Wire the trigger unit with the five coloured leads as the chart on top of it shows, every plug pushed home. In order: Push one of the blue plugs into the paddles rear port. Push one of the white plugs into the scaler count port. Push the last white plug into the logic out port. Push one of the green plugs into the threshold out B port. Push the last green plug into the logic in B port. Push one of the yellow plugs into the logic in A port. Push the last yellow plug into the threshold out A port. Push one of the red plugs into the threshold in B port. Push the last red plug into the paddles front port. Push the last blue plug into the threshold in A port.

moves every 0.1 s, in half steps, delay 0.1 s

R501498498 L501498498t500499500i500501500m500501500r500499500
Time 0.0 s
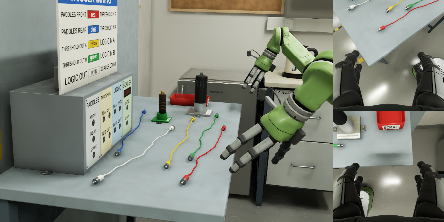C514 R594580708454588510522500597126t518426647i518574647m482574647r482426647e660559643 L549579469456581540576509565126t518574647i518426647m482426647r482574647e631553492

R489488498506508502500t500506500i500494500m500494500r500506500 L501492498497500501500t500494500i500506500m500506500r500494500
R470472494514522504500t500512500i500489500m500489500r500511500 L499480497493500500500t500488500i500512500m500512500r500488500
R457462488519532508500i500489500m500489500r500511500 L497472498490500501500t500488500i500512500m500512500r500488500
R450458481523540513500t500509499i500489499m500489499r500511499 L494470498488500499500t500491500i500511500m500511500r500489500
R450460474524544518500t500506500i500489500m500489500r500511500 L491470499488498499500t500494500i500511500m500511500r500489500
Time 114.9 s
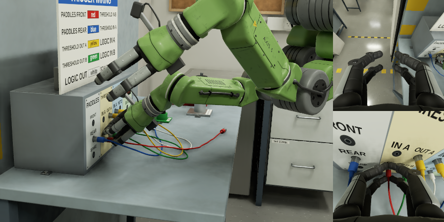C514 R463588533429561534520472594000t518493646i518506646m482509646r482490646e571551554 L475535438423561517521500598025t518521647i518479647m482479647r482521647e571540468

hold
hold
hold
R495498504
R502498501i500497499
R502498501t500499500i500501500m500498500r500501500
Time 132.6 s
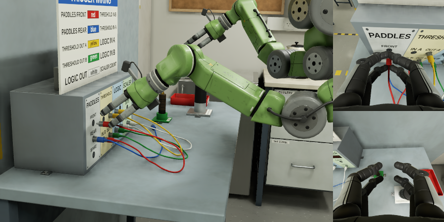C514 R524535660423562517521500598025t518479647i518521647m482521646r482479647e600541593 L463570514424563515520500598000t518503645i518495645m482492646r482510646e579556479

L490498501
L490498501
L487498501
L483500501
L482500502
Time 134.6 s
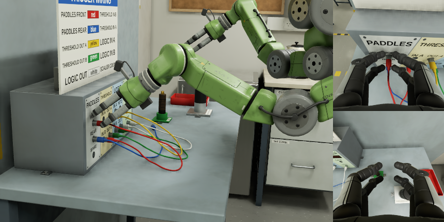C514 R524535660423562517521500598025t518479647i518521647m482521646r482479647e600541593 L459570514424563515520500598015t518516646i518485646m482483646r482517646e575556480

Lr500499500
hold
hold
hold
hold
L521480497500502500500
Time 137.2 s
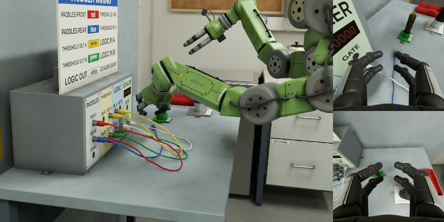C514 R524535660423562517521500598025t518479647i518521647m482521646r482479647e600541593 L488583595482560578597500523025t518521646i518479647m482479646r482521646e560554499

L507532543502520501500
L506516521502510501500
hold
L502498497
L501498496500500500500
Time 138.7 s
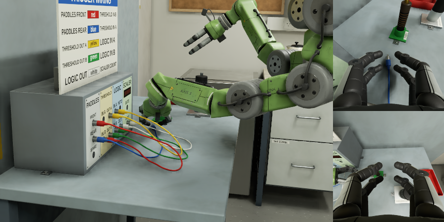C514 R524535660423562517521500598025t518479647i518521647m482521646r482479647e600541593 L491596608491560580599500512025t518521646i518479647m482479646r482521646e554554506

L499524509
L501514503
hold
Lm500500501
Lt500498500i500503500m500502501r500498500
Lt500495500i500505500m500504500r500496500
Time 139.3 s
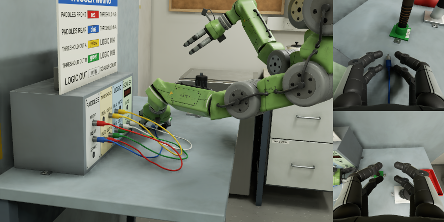C514 R524535660423562517521500598025t518479647i518521647m482521646r482479647e600541593 L490600610490559580599500512025t518521646i518479647m482479646r482521646e553554508

Li500505500m500505500
Lt500495500i500505500m500506500r500496500
Lt500495500i500505500r500496500
Lt500495500i500505500m500505500r500496500
Lt500495500i500506500m500506500r500496500
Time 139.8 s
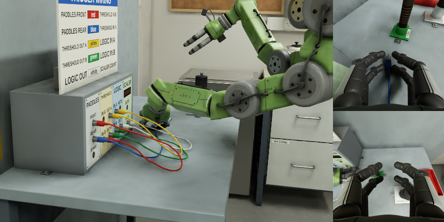C514 R524535660423562517521500598025t518479647i518521647m482521646r482479647e600541593 L490600610490559580599500512011t518513646i518486647m482483647r482515646e553554508

Lt500495500i500506500m500506500r500496500
Lt500495500i500506499m500506499r500495500
Lt500495500i500506500m500501499r500500499
Lt500499500i500502499m500504498r500498499
Lt500492495i500514493m500517492r500485493
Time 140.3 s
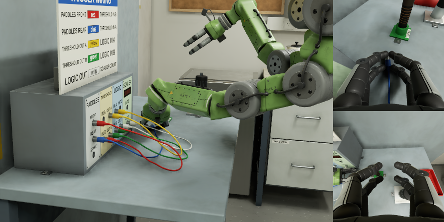C514 R524535660423562517521500598025t518479647i518521647m482521646r482479647e600541593 L490600610490559580599500512000t518507647i518493647m482486647r482513647e554554508

Lt500487492i500520488m500524489r500478490
Lt500484491i500524486m500527487r500475487
Lt500492496i500513493m500516493r500485493
Lt500481489i500528482m500531482r500469482
Lt500478486i500532478m500532479r500467479
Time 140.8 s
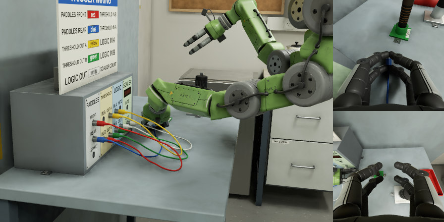C514 R524535660423562517521500598025t518479647i518521647m482521646r482479647e600541593 L490600610490559580599500512000t518506645i518495645m482491645r482510645e554554508

Lt500477486i500533477m500533478r500466478
L505494496500498500500t500477486i500533477m500534478r500465478
L514476490500496500500t500477485i500534475m500535476r500464476
L529458481499492502500t500476484i500535474m500536475r500463475
L560464468497484501500t500475484i500536473m500537474r500463474
L586478457497478498500t500475483i500537472m500538473r500462473
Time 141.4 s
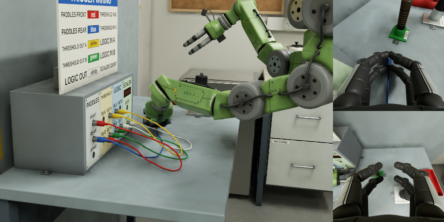C514 R524536660423562517521500598025t518479647i518521647m482521646r482479647e600541593 L493596608488560579599500515000t518505645i518496645m482491645r482510646e557555505

L601486452497474498500t500474483i500537471m500539472r500461472
Re499498502 L601486452496470499500t500473482i500538470m500540471r500460471e589522432
L598488447496468499500i500539469m500541470r500459470
L589486442497468498500t500472481i500540468m500541469r500458469
L576486433497466498500t500471480i500541467m500542467r500458467
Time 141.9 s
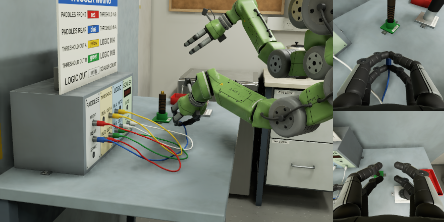C514 R524535660423562517521500598025t518479647i518521647m482521646r482479647e600541593 L517592596469563572592501539000t518505645i518496645m482491646r482510646e580561489

L560482424497464498500t500471480i500541466m500543466r500457466
L542480420497462498500t500470478i500542464m500544464r500456464
L527480417495462497500i500543463m500544463r500455463
L513480415496462495500t500469477i500543462m500545462r500455462
Re500498500 L504478411498462496500e514498457
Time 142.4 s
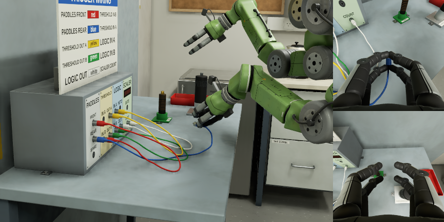C514 R524535660423562517521500598025t518479647i518521647m482521646r482479647e600541593 L530587577450566556575500566000t518505645i518496645m482491646r482510646e592558471

Re500496500 L494474407497460498500e513514463
Re501496498 L482472404498462499500e512522472
Re499498497 L467468406497464501500e513524480
L454466410499468502500e515514488
L442464418501472503500e517504497
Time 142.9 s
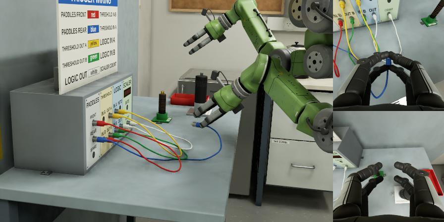C514 R524535660423562517521500598025t518479647i518521647m482521646r482479647e600540593 L527580552436567537549500587000t518504644i518496645m482491646r482510646e596561461

Re500500500 L432466426501476506500e514510512
L420468437500480507500e507514526
L410474447500482507500e494512537
L400482462501484506500e480510549
L396490476501486506500e463508552
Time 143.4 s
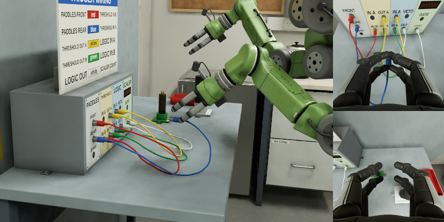C514 R524535660423562517521500598025t518479647i518521647m482521646r482479647e600541593 L508571534427564524531500595000t518504644i518496645m482491646r482510646e598563465

Re500498500 L392496488501490506500e449510555
L394502497501492506500
L398504502501494506500
L408508504501496506500
L429512506
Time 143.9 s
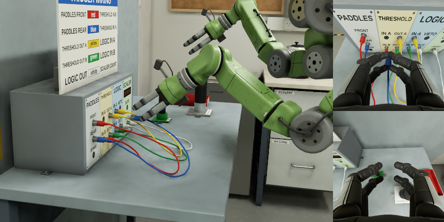C514 R524535660423562517521500598025t518479647i518521647m482521646r482479647e600541593 L480571531423561518522500597000t518504644i518496645m482491646r482510646e585565479

L452516504501498503500
L477510502
hold
L501498498
hold
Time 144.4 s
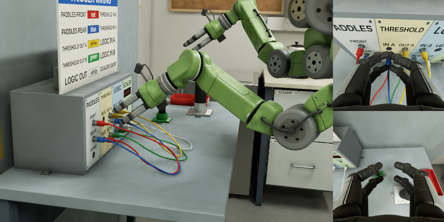C514 R524535660423562517521500598025t518479647i518521647m482521646r482479647e600541593 L469573532421560517521500598000t518504644i518496645m482491646r482510646e578565483

hold
L497498501498500492500
L494498501496500485500
L492496502495500482500
L490496501497500483500
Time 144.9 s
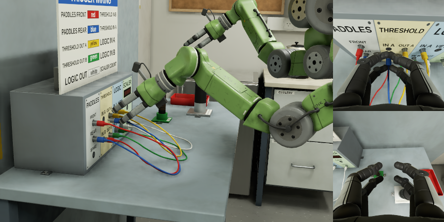C514 R524535660423562517521500598025t518479647i518521647m482521646r482479647e600541593 L468573533425564516521500598000t518504644i518496645m482491646r482510646e576563484

L490496501498500489500
L490496501
L490498501
L491498499
L490498501
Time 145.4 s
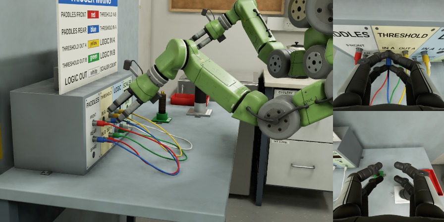C514 R524535660423562517521500598025t518479647i518521647m482521646r482479647e600541593 L465573533430570515521500598000t518504644i518496645m482491646r482510646e570560487

L487498501
L480498501
L473500504
L471502504
L468504505
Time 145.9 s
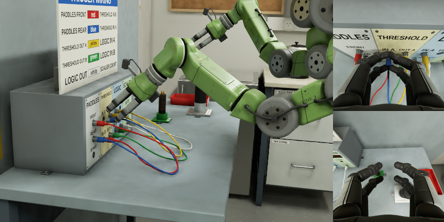C514 R525535660423561517521500598025t518479647i518521647m482521646r482479647e600541593 L465572533431571515521501598000t518504644i518496645m482491645r482510646e568559488

hold
hold
L469512503
L469512503502498504500
hold
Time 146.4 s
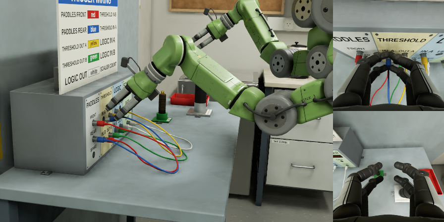C514 R526535660423561517521500598025t518479647i518521647m482521646r482479647e600541593 L464571534431571514521501598000t518504644i518496645m482491645r482510645e566559489

hold
L483512501
L494512498
L502512497
L513504494
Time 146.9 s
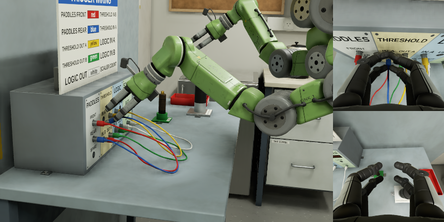C514 R524535660423562517521500598025t518479647i518521647m482521646r482479647e600541593 L464572534431571514521500598000t518504644i518496645m482491646r482510645e567559489

L523498494
L529496493
L524496492
L513498494
hold
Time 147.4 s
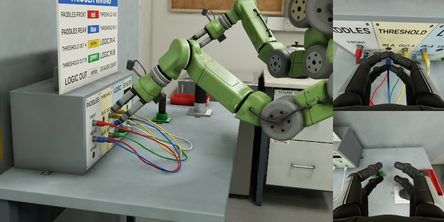C514 R524535660423562517521500598025t518479647i518521647m482521646r482479647e600541593 L468573533430570515520500598000t518504644i518496645m482491646r482509646e572561486

hold
L501500498
hold
hold
hold
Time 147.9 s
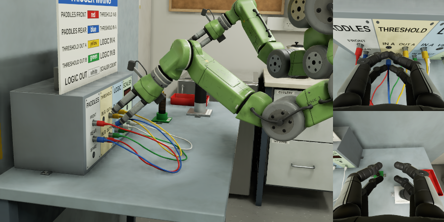C514 R524535660423562517521500598025t518479647i518521647m482521646r482479647e600541593 L469573533430570514520500598000t518504644i518496645m482491646r482509646e572561486

hold
hold
L502500497503500509500
L502500497504502519500
L505500496505502525500
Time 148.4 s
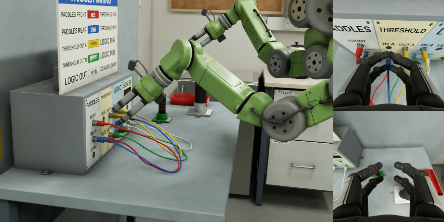C514 R524535660423562517521500598025t518479647i518521647m482521646r482479647e600541593 L469573533428568515520500598000t518504644i518496645m482491646r482509646e573562485

L505498496507502526500
L505500496507500526500
L505500496505500525500
L504502498505502525500
L504502498506502523500
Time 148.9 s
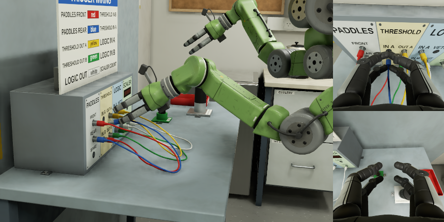C514 R524535660423562517521500598025t518479647i518521647m482521646r482479647e600541593 L469572532415550519521500598000t518504644i518496645m482491646r482509646e582567480

L498500499503500517500
L493498500
L488498499
L487498501
L487500501
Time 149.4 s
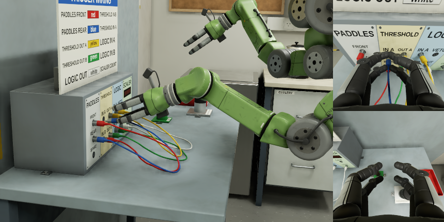C514 R524535660423562517521500598025t518479647i518521647m482521646r482479647e600541593 L467572533410539520522501598000t518504644i518496645m482491646r482509646e585569478

L488498499
L482498502502500501500
L476500503
L472502506
L469504506
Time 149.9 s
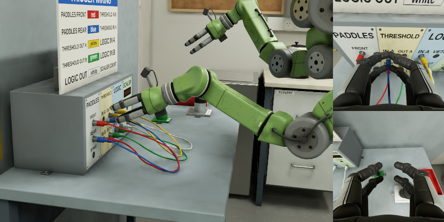C514 R525535660423561517521500598025t518479647i518521647m482521646r482479647e600541593 L466572533411540520522500598000t518504644i518496645m482491646r482510645e583569480

hold
L471508504
hold
hold
L483508501
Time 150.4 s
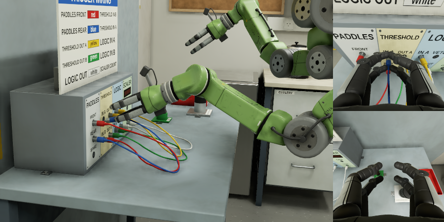C514 R525535660423561517521500598025t518479647i518521647m482521646r482479647e600541593 L466571533411541520522500598000t518504644i518496645m482491645r482510645e582569480

L494508498
L501506498
L507504497
L515502496
L523498494
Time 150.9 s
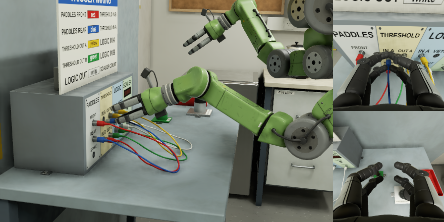C514 R523536660423562517521500598025t518479647i518521647m482521646r482479647e600541593 L467573533411540520522500598000t518504644i518496645m482491646r482510646e584569479

L523496494
L516498494
hold
hold
L501498498
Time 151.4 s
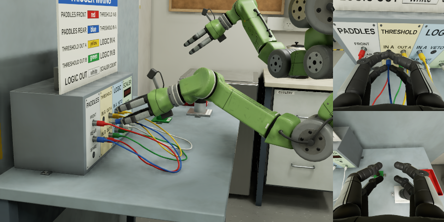C514 R524535660423562517521500598025t518479647i518521647m482521646r482479647e600541593 L471572532410539520522500598000t518504644i518496645m482491646r482510646e588569477

hold
hold
hold
hold
hold
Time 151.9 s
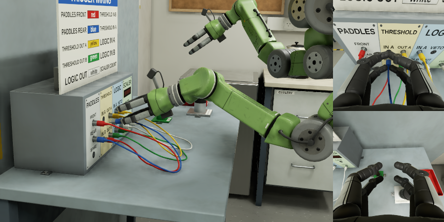C514 R524535660423562517521500598025t518479647i518521647m482521646r482479647e600541593 L471572532410539520522500598000t518504644i518496645m482491646r482510646e588569477

L503500499
hold
hold
L502498497
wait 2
L498500499503498509500
L497502501505496518500
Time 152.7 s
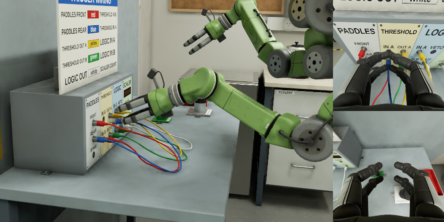C514 R524535660423562517521500598025t518479647i518521647m482521646r482479647e600541593 L471572532410539520522500598000t518504644i518496645m482491646r482510646e588569476

L497504501504496522500
L497502501504496522500
L500500500504498515500
hold
L501498498
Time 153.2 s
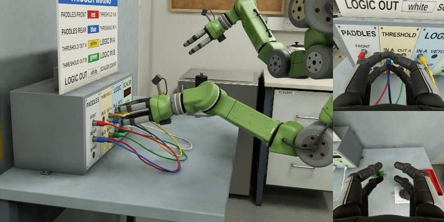C514 R524535660423562517521500598025t518479647i518521647m482521646r482479647e600541593 L470573532405524518519500598000t518504644i518496645m482491646r482510646e590572475

hold
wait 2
L497498498499498502500
L491498499
L489500502
L489500502
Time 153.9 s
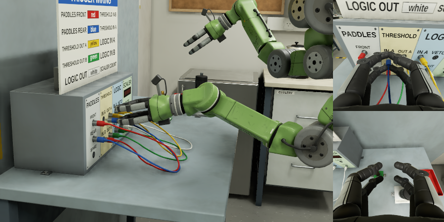C514 R524535660423562517521500598025t518479647i518521647m482521646r482479647e600541593 L469573532404522518518500598000t518504644i518496645m482491646r482510646e589572476

L490500501
L488498499
L484498502
L480498501
L477498502
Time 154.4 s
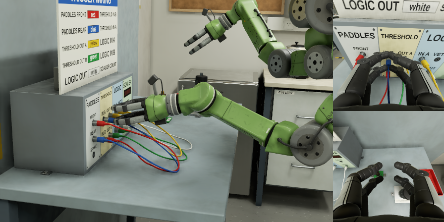C514 R524535660423562517521500598025t518479647i518521647m482521646r482479647e600541593 L466573533404523518518500598000t518504644i518496645m482491646r482510646e587572477

L480498501
hold
Lr500455463
hold
hold
L491500499
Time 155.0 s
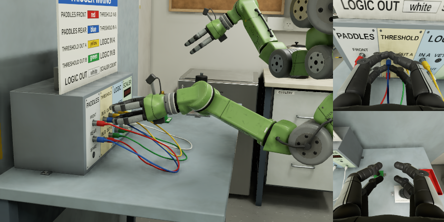C514 R525535660423561517521500598025t518479647i518521647m482521646r482479647e600541593 L465573533404524518518500598000t518504644i518496645m482491646r482509645e586572478

L499500497i500543463m500545463
L502500497t500478485i500533475m500536475r500464475
Lt500497497i500509494m500513493r500487493
Lt500511502i500490501m500494500r500505500
Lt500511502i500487502m500491501r500508501
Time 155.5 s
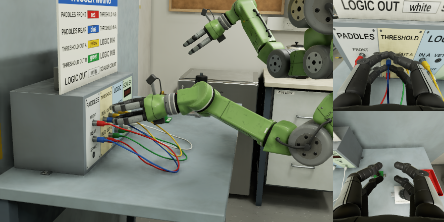C514 R524535660423562517521500598025t518479647i518521647m482521646r482479647e600541593 L465573533404523518518500598000t518505644i518496645m482491646r482509646e587572477

Lm500490501r500509501
Lt500505501
Lm500498501r500502501
Li500499500
hold
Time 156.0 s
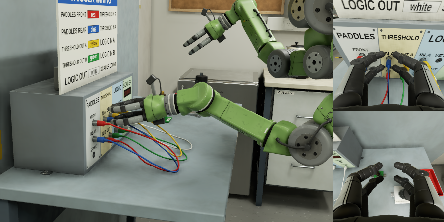C514 R524535660423562517521500598025t518479647i518521647m482521646r482479647e600541593 L465573533404523518518500598018t518517647i518483647m482482647r482518647e587572477

Lm500501500r500499500
L501498498
hold
L504496498
L521480494
L537462491498500499500
L548444489498500492500
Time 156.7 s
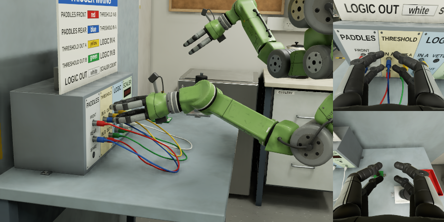C514 R524535660423562517521500598025t518479647i518521647m482521646r482479647e600541593 L468570533404523518518500598018t518517647i518483647m482482647r482517647e588572477

L552432487498500482500t500503500i500497500m500498500r500503500
L555422486496502473500t500508500i500492500m500492500r500508500
L557416487493504467500t500513500i500486500m500487500r500514500
L557416487493504464500t500513500i500486500m500486500r500514500
L552420487492502466500
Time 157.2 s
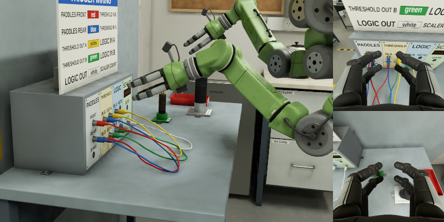C514 R524535660423562517521500598025t518479647i518521647m482521646r482479647e600541593 L482552530411542518520500598036t518527647i518474647m482474647r482526647e589566476

L544436488494502472500
L533452491496500481500
L519472493498500489500
hold
hold
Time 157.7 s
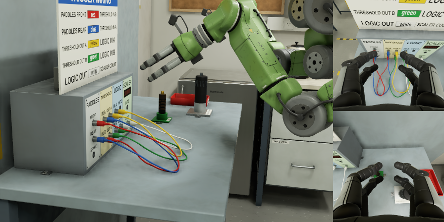C514 R524535660423562517521500598025t518479647i518521647m482521646r482479647e600541593 L491540528421558517521500598050t518533647i518467647m482467647r482533647e583557481

hold
hold
hold
hold
hold
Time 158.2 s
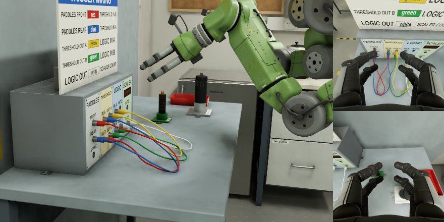C514 R524535660423562517521500598025t518479647i518521647m482521646r482479647e600541593 L490540528421558517521500598050t518533647i518467647m482467647r482533647e583556481

hold
hold
hold
hold
hold
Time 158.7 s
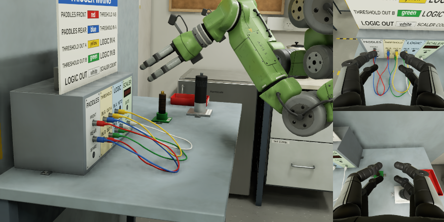C514 R524535660423562517521500598025t518479647i518521647m482521646r482479647e600541593 L490540528421558517521500598050t518533647i518467647m482467647r482533647e583556481

done
